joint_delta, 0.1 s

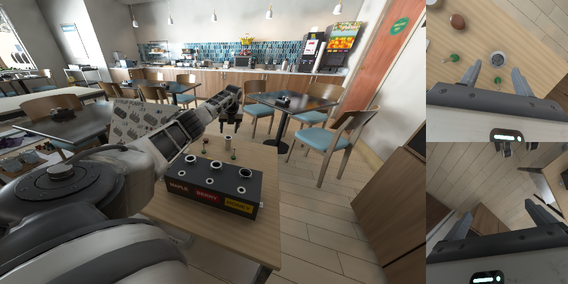R joints -6 137 42 99 -36 105 -142, 311 -256 445, 0 0 -100, 0 100 0, 110. L joints 77 37 -44 33 43 -88 -144, 604 502 129, 16 19 -97, 74 -67 -1, 62. Torso joints 383. Base. Head 48 32. Camera 100 66 477, 57 63 -54, 74 -67 0

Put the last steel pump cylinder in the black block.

L510476497426502551428500 B500500500 E499500
